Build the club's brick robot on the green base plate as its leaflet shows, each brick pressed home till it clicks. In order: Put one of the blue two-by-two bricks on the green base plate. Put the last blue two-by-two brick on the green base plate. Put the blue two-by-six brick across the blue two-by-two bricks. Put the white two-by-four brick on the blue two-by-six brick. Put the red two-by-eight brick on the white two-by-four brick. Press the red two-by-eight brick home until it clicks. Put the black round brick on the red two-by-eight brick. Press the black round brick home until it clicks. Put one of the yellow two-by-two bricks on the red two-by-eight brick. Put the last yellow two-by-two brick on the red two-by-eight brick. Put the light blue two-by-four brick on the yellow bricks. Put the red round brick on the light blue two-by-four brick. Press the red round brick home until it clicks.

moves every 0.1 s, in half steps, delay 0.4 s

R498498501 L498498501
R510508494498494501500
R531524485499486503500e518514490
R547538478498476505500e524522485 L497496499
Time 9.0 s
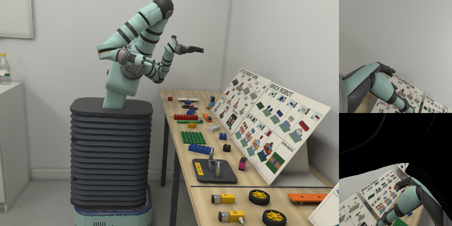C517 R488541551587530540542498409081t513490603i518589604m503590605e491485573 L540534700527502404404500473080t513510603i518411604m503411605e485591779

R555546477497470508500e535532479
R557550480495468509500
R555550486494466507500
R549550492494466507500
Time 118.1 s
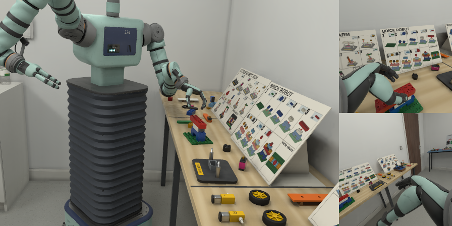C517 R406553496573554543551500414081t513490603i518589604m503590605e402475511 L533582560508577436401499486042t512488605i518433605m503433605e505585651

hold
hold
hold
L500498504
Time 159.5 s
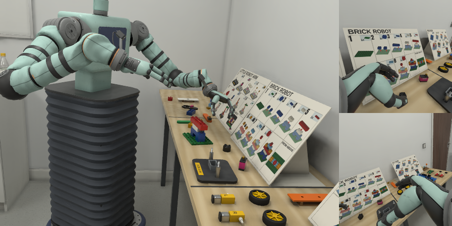C517 R493542473561554558569500428081t513490603i518589604m503589606e384553473 L559586537489571430401500515047t510491604i519431606m502431606e512568640

L502534504501510497500t501500500
L499516503
hold
hold
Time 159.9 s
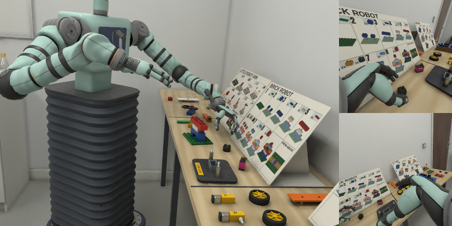C517 R493542473561554558569500428081t513490603i518589604m503589606e384553473 L562601534476572435406500534046t512490604i518431606m503431606e517562638

hold
hold
hold
hold
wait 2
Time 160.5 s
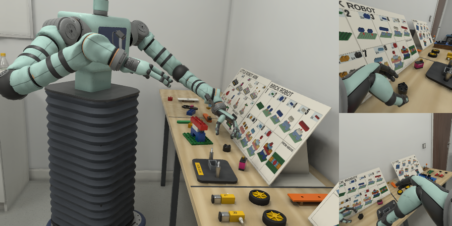C517 R493542473561554558569500428081t513490603i518589604m503589606e384553473 L562604535475572436407500537046t512490604i518431606m503431606e518561637

hold
L511516485498500501500
L519536468499500503500
L512536471
L501530482
L496520491
L497512497
L496506502
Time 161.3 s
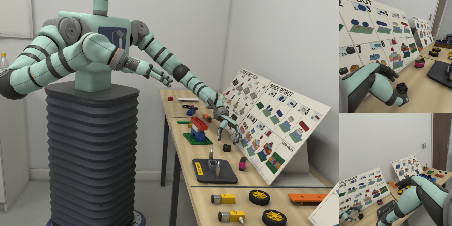C517 R493542473561554558569500428081t513490603i518589604m503589606e384553473 L565609531474571435407499537046t512490604i518431606m503431606e518560630

hold
L499500503m500500499
hold
hold
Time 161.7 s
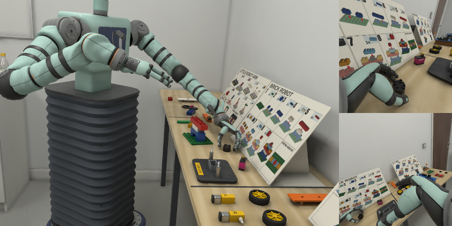C517 R493542473561554558569500428081t513490603i518589604m503589606e384553473 L565615528474571435407499537046t512490604i518431606m503431606e517560624

Lt500497500i500503500m499503500
Lt500495500i500505499m499504500
Lt500495500
Lt500495500i500505500m500505500
Lt500496500i500504500
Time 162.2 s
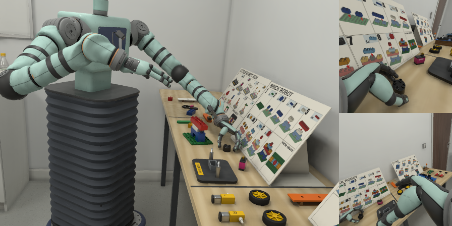C517 R493542473561554558569500428081t513490603i518589604m503589606e384553473 L565615528474572435407500537046t512490604i518431606m504431605e517560623

Lt500496500i500504500m500504500
Lt500496500i500505500m500504500
Lt500496500m499504500
Lt500496500i500501500m499504500
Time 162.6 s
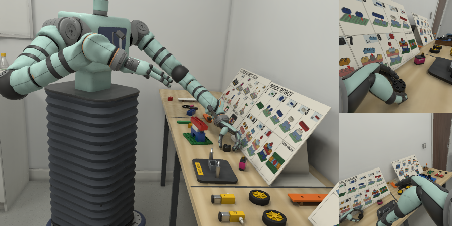C517 R493542473561554558569500428081t513490603i518589604m503589606e384553473 L565615528474572435407500537036t513485604i518437605m504435605e517560624

Lt500501500i500499500m499504500
Lm500504500
Lm500504500
Lm500504500
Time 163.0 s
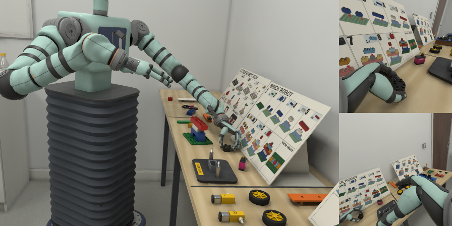C517 R493542473561554558569500428081t513490603i518589604m503589606e384553473 L565615528474572435407500537030t513482605i518441605m504438605e517560624

Lm500504500
Lt500497500i500501500m499500500
Lt500492499i499504500m500501500
Lt501488498i499507499m500502499
Lt501490498
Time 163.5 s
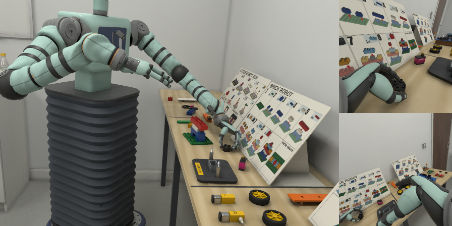C517 R493542473561554558569500428081t513490603i518589604m503589606e384553473 L565615528474572435407500537030t513483605i518440605m504441605e517560624

Lt500490498i500507498m500504499
hold
hold
Li500506499
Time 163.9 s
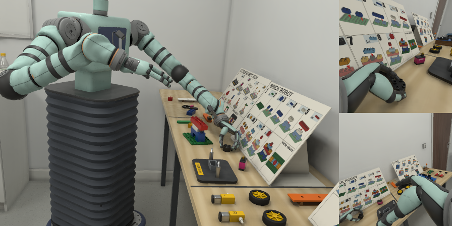C517 R493542473561554558569500428081t513490603i518589604m503589606e384553473 L565615528474572435407499537027t513481604i517441606m504441605e517560624

hold
hold
hold
hold
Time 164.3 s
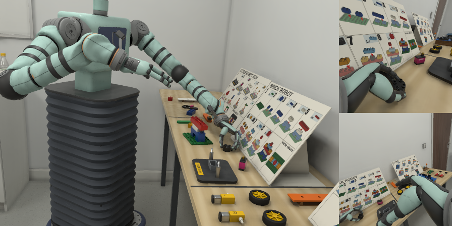C517 R493542473561554558569500428081t513490603i518589604m503589606e384553473 L565615528474572435407499537026t513481604i518442605m504442605e517560624

hold
L497492503
L500468504500496500500
L503438507500490500500t501493499i500504499
L510416520500480500500
L514408533500472500500t501492498i499505499
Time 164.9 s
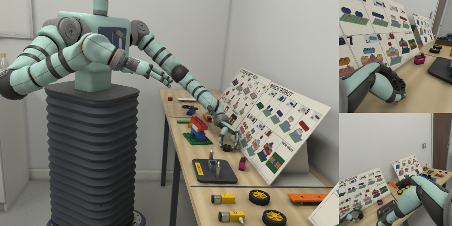C517 R493542473561554558569500428081t513490603i518589604m503589606e384553473 L565615528474572435407499537026t513481604i518442605m504442605e517560624

L485416547497468499500t500490498
L450430558497466499500i499506499
L426446561500464500500e445556545
L414458558500464500500m500504499e434558528
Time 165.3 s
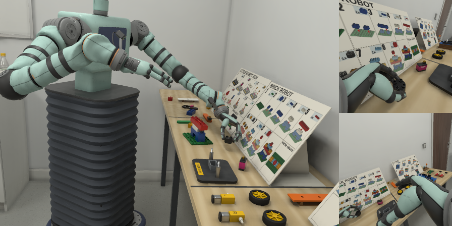C517 R493542473561554558569500428081t513490603i518589604m503589606e384553473 L566604530479572434404499529027t513481605i518442605m504442605e517561630

L408466556500466500500e422558515
L410476553500468500500e415554505
L424500545500474500500e424542506
L442526533500482500500e439530510
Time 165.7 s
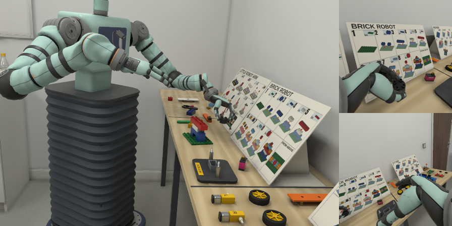C517 R493542473561554558569500428081t513490603i518589604m503589606e384553473 L558589541498572430400500503026t512481604i517442605m504442605e509571641

L468538516501492502500e463516511
L489536505501498502500t500492499i500505499e487506510
L496520502t500493499i500504499m500503499
L498506501
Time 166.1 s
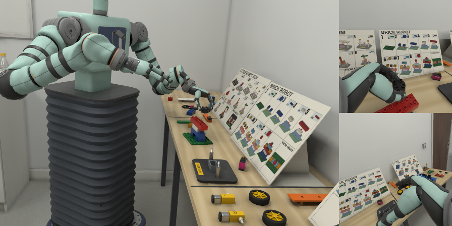C517 R493542473561554558569500428081t513490603i518589604m503589606e384553473 L541584553515571431402500478026t512481604i517442606m503442605e491582645

hold
hold
hold
hold
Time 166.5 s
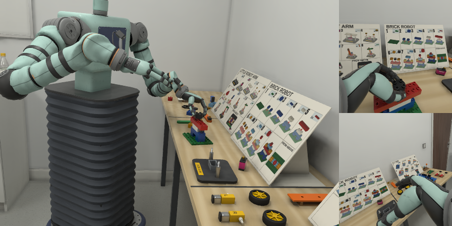C517 R493542473561554558569500428081t513490603i518589604m503589606e384553473 L537591555518571432403500474027t512481605i518442606m503442605e486585647

hold
hold
hold
hold
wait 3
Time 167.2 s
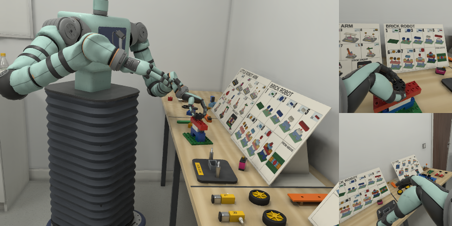C517 R493542473561554558569500428081t513490603i518589604m503589606e384553473 L537591555517572432403500475027t512481605i518442605m503442605e486585647

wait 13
L502502504503500501500
L503506503507500501500
L503506503
L501506502
L499504503
hold
hold
hold
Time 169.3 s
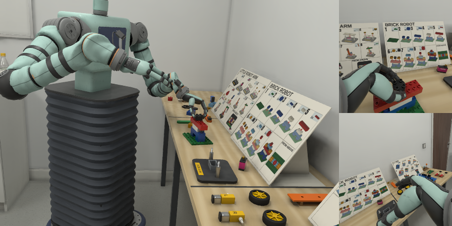C517 R493542473561554558569500428081t513490603i518589604m503589606e384553473 L537593555517574435403500475027t512481605i518442605m503442605e487585646

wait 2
Lt500491498i500505499
Lt500490498m500504499
Li500506499
Lt500493499i500504499m500503499
Lt500496499i500502499m500502499
Lt500499500i500501500m500501500
Lt500501500i500499500m500499500
Lt500501500i500498500m500498500
Lt500502500i500498500m500497500
Lt500503500i500497500m500497500
Lt500505500i500494500m500495500
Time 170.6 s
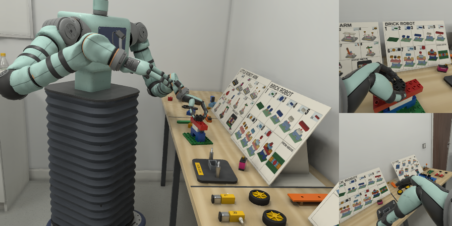C517 R493542473561554558569500428081t513490603i518589604m503589606e384553473 L537594555517574435403500475029t513483605i518441605m503441605e487585646

Lt500504500i500495500
L499498503t500502500m500497500
Lm500498500
L499492503
L499480503
L501470502
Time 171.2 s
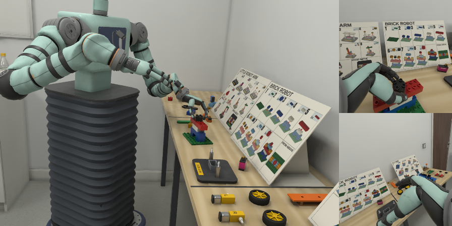C517 R493542473561554558569500428081t513490603i518589604m503589606e384553473 L537594555517574435403500475038t512487605i518435605m503436605e487585646

L501466502
L497474499t500494500i500505500m500505500e507496491
L497486493
L499494492i500505500m500505500
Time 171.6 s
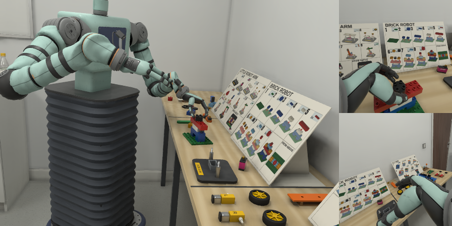C517 R493542473561554558569500428081t513490603i518589604m503589606e384553473 L537591555517574435403500475040t512487605i518434605m503434605e486585646

Lt500495500i500505500m500505500
Lt500495500i500505500m500505500
Lt500495500i500505500m500505500
Lt500495500i500505500m500505500
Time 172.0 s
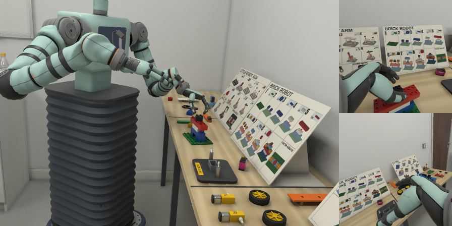C517 R493542473561554558569500428081t513490603i518589604m503589606e384553473 L537587554517574435403500475032t512483605i518438605m503438605e487584643

Lt500495500i500505500m500505500
Lt500495500i500505500m500505500
Lt500495500i500506500m500505500
L499500503t500494500i500506500m500505500
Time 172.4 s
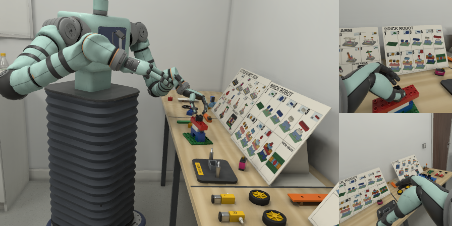C517 R493542473561554558569500428081t513490603i518589604m503589606e384553473 L537587554517574435403500475021t513478605i518444605m503444605e487584643

L499506503t500494500i500506500m500505500
L499510503t500494500i500506500m500505500
L501512502t500494500i500506500m500505500
L501512502m500504500
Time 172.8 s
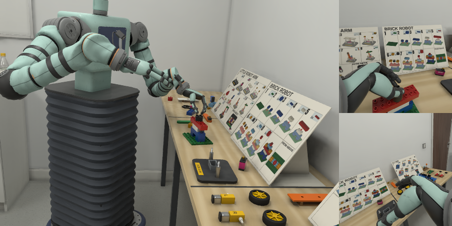C517 R493542473561554558569500428081t513490603i518589604m503589606e384553473 L537587554517574435403500475010t513472605i518450606m503450605e487584643

L501514502t501489496i499508497m500502500
L500514500t502479491i498514494m500504499
L500514500t503474487i498516492m500507497
L501516502t505465478i497523487m501510495
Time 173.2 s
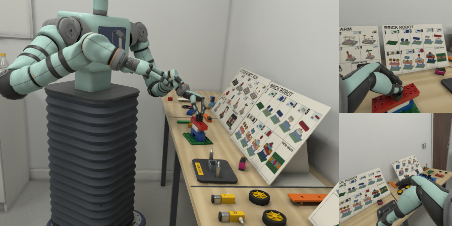C517 R493542473561554558569500428081t513490603i518589604m503589606e384553473 L537589554517574435403500475000t513466605i518456606m504457604e487584643

Lt506461473i496527483m501511494
Lt506467479i497525485m501508496
L501514502t506474484i497520489m501504498
Lt504479488i497516491m500503499
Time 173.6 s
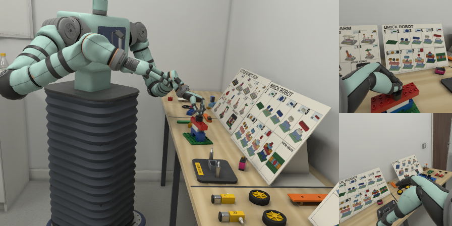C517 R492542473561554558569500428081t513490603i518589604m503589606e384553473 L537590553517573434403500475000t512463604i518459605m503460603e487584644

Lt503483491i498513493m500501500
Lt502488495i498510495m500500501
Lt502490496i498509496m500499502
Lt502493497i499508497m500498502
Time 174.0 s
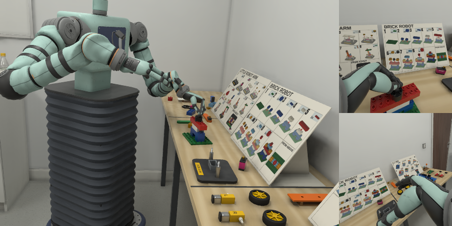C517 R492542473561554558569500428081t513490603i518589604m503589606e384553473 L538591553517574435403500475000t513458603i518460605m504463601e487584644

Lt501499499i500505498m500497503
hold
hold
hold
Lt501498500
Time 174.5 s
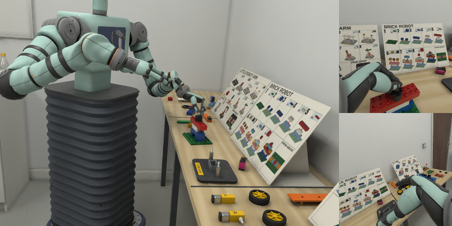C517 R492542473561554558569500428081t513490603i518589604m503589606e384553473 L538590553517574435403500475000t512457603i517459605m504463601e487584643

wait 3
Lt501500500i499503499m500495503
Lt500501500i500502500m499495504
Lt499502499i501502499
Li501502499
Lt499502499
Li500501500
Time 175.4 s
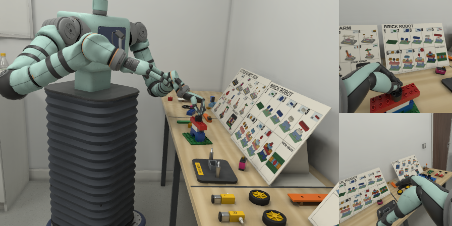C517 R492542473561554558569500428081t513490603i518589604m503589606e384553473 L538591553517574435403500475000t512458603i518459605m504463601e487584643

Lt498501500
Lt498501500m498494504
L499514503
L499516503t498501499i500501500
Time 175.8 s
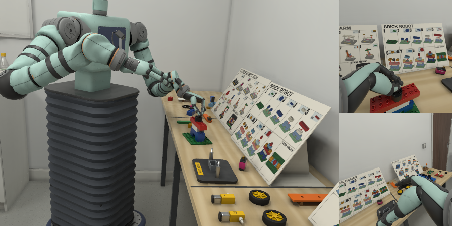C517 R493542473561554558569500428081t513490603i518589604m503589606e384553473 L538591553517574435403500475000t512460602i520459605m504463601e487584643

L499516503t498502499i501500500
hold
Lm498493505
Li500499500
hold
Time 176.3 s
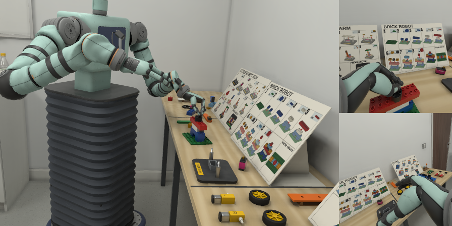C517 R492542473561554558569500428081t513490603i518589604m503589606e384553473 L538591553517574435403501475000t512461601i520459605m504464601e487584644

hold
Li501498501m497492505
Lt498501500
hold
L497516503t498502500
hold
L497512503m497492506
L499498503
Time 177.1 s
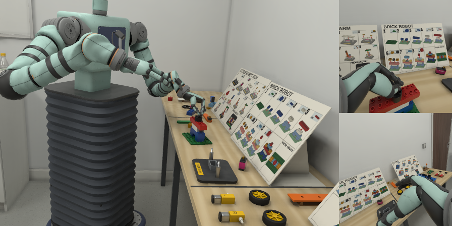C517 R492542473561554558569500428081t513490603i518589604m503589606e384553473 L538591553517574435403501475000t512462601i521460605m504464600e488584643

L501486502
L502476504e507498495
L500476504i500499500
L497484503t501496499i499502499m500501499
Lt501494499i498504499m501502498
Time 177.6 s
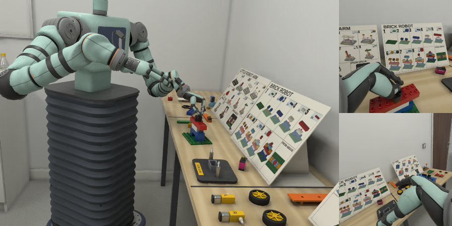C517 R493542473561554558569500428081t513490603i518589604m503589606e384553473 L538590553517574435403500475000t512462600i521458605m503462603e487584643

Lt502493499m501503498
Lt501499501i499498501m501500500
Lt501501501
hold
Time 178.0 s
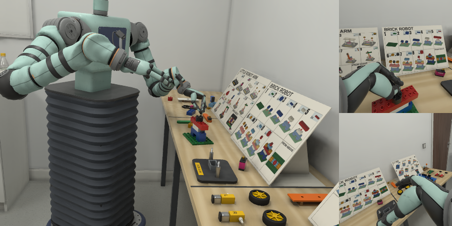C517 R493542473561554558569500428081t513490603i518589604m503589606e384553473 L538586553517574435403500475000t510462600i520461605m501457606e488584642

L501500502
hold
Lm501501499
hold
Lm501502499
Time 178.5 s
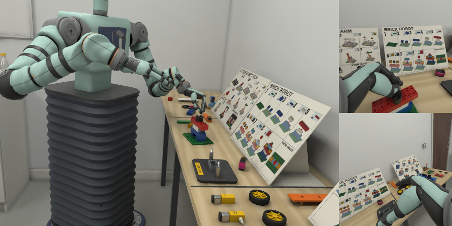C517 R493542473561554558569500428081t513490603i518589604m503589606e384553473 L538586553517574435403500475000t511461601i519458605m502457606e488584642

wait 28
L502472504500502500500
L506448508500504500500t501505501i501497501m500497500
L528452531500510500500t501518503i501485503m500488501e532484524
L553466558500518500500t501528502i501475502m499480501e552470567
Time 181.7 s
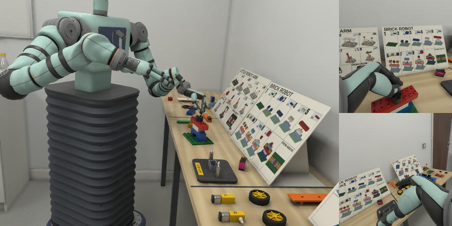C517 R493542473561554558569500428081t513490603i518589604m503589606e384553473 L538587553517574435403500475000t511462602i519458605m503457605e488584642

L561482574500524500500t501526501i499476500m500479500
L556496583500528500500t500516500i499482499m500484499
L529500590500528500500i499491498
L498502594500528500500t500502500i499496498m501496499
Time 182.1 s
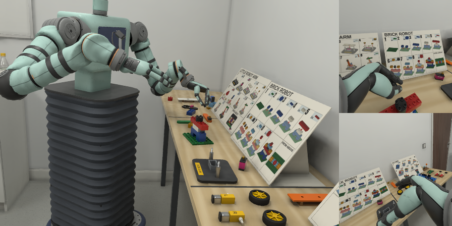C517 R493542472561554558569500428081t513490603i518589604m503589606e384553473 L543578557513574434402500481006t511470603i520452607m503451606e491582643

L470502589500530500500
L450506582500532500500i499500499
L442520574500530500500t501499500
L445536566501530502500
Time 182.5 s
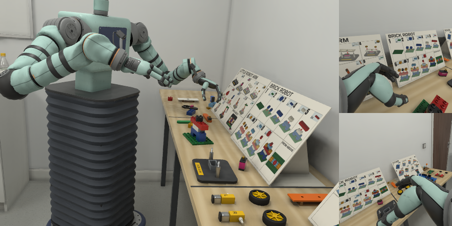C517 R493542473561554558569500428081t513490603i518589604m503589606e384553473 L552578573501574433400500498045t512490604i519432607m503433605e499573666

L454560552501530502500
L466576538500526500500
L478578525500522500500
L488570514501518502500
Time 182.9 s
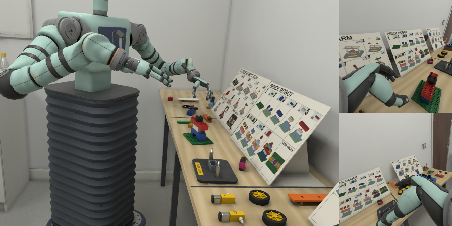C517 R493542473561554558569500428081t513490603i518589604m503589606e384553473 L542580592486574435402501521047t512491604i518431606m503431605e491563690

L496552506501512502500
L497534503500508500500
L497516503
hold
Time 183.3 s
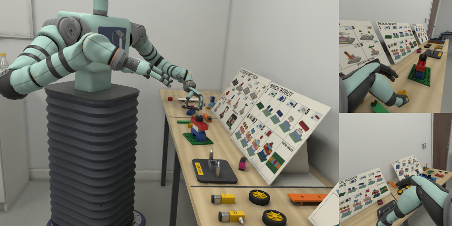C517 R493542473561554558569500428081t513490603i518589604m503589606e384553473 L534597601473575439409501542046t513490604i518431606m503431605e485556699

hold
hold
hold
hold
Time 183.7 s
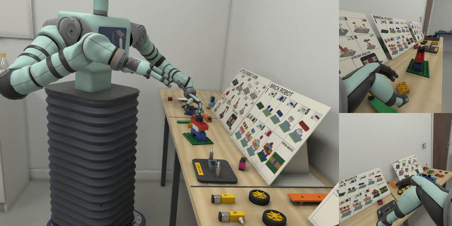C517 R493542473561554558569500428081t513490603i518589604m503589606e384553473 L534604601469574441411500546046t513490604i518431606m503431605e487555698

hold
L497496499
hold
hold
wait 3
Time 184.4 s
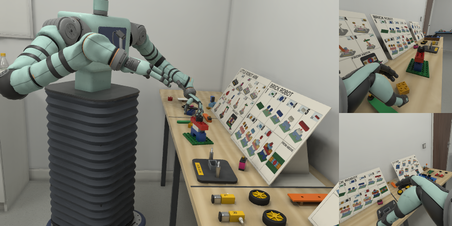C517 R493542473561554558569500428081t513490603i518589604m503589606e384553473 L533604601469574441411500546046t513490604i518431606m503431605e487555698

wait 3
L509518481502502499500
L519538464
L513538469
L500532485
L495522493
L494512496
L496506500
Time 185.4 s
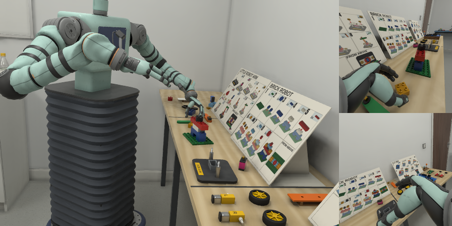C517 R493542473561554558569500428081t513490603i518589604m503589606e384553473 L535607598469575442412500547046t513490604i518431606m503431605e489560693

L498502501
hold
hold
Lt500497501i500503500m500502501
